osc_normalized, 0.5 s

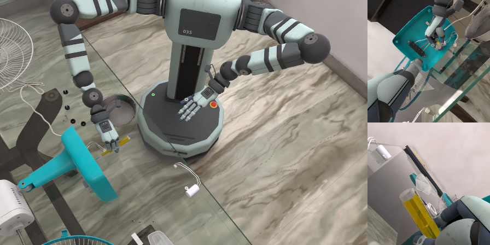R 575 -221 57, 38 23 -90, 72 54 44, 0, tips 14 35 103, 15 42 104, 5 39 51, -9 36 47. L 386 35 101, 23 -18 -96, -74 60 -29, 25, tips 47 -87 62, 23 -122 80, 4 -126 89, -15 -121 82. Camera 1059 -28 1133, -51 3 -86, -13 99 11

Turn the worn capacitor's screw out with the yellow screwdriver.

[-0.022, -0.017, -0.007, -0.398, 0.406, 0.057, 1.00, 0.000, 0.000, 0.000, 0.000, 0.000, 0.000, 0.000, 0.000, 0.000, 0.000, 0.000, 0.000, 0.001, -0.001, 0.000, 0.000, 0.000, 0.000, 0.37, 0.000, 0.000, 0.000, 0.000, 0.000, 0.000, 0.000, -0.003, 0.003, 0.000, 0.000, 0.000]
